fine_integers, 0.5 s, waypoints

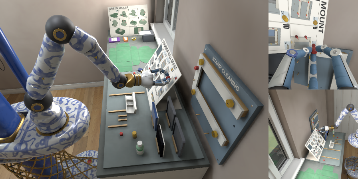R 659 115 251, 96 19 -20, 26 -43 86, 11, tips 0 -12 146, 15 7 146, -11 7 146. Base. Camera 460 -555 801, 3 74 -67, 100 -8 -4
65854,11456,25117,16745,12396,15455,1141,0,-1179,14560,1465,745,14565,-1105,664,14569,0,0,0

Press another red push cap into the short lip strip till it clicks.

73838,5789,27406,15867,9300,15779,51,0,487,13621,-835,-454,13065,1137,-491,13074,-8,-11,-9
